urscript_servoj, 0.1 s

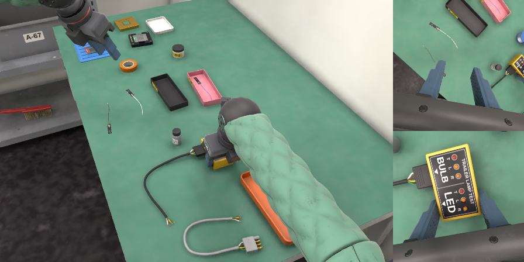R joints 19 97 -20 124 95 -66 -2, 596 -517 839, 28 19 -94, 56 -83 0, 57. L joints 111 13 -86 103 -90 82 -108, 678 -217 1062, 37 -20 -91, -36 -93 6, 41. Torso joints 466. Camera -12 -586 1530, 70 15 -70, 21 -98 0
servoj([0.3273, 1.6906, -0.3439, 2.1648, 1.6655, -1.1466, -0.0414]) # right
rq_move(124) # right
servoj([1.9413, 0.2280, -1.5033, 1.7944, -1.5757, 1.4315, -1.8935]) # left
rq_move(161) # left
set_torso([0.466])

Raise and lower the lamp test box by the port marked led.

servoj([0.3417, 1.6910, -0.3196, 2.1628, 1.6866, -1.1789, -0.0416]) # right
rq_move(147) # right
servoj([1.9421, 0.2273, -1.5027, 1.7956, -1.5752, 1.4320, -1.8914]) # left
